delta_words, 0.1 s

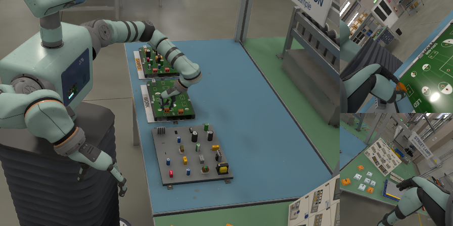R -123 618 562, 0 100 0, 96 0 -27, 81, tips 13 -10 103, 18 89 104, 3 90 105. L 26 984 1350, -1 100 -1, 98 1 17, 9, tips 12 -24 104, 13 -55 105, 6 -38 55. Base. Camera 1040, 2 60 80, 100 -4 0

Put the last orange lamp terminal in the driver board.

R right 0 L down 5 away 3 tipaway 0 close 9t500493498i501507498m500501501 B500500500
